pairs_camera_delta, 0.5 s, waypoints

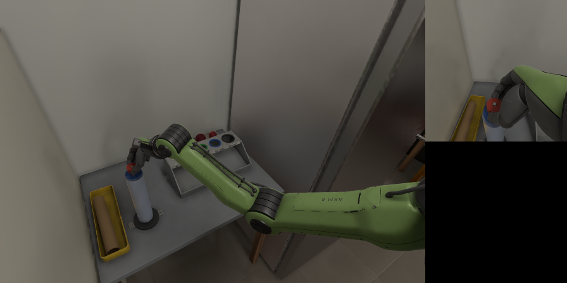R -245 77 719, -53 75 39, -33 -61 71, 27, tips 13 26 124, 21 68 126, 6 68 125, -10 43 56. Base. Camera 813, 2 -77 -64

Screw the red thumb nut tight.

position x=+0 y=+0 z=+1 rotation rx=-0.2 ry=+0.2 rz=+0.1 grip=+17 thumb thumb_x=+2 thumb_y=-8 thumb_z=+0 index index_x=+1 index_y=+7 index_z=-1 middle middle_x=+1 middle_y=+9 middle_z=+0 ring ring_x=+0 ring_y=-1 ring_z=+6 | base forward=+0 left=+0 turn_left=+0.0
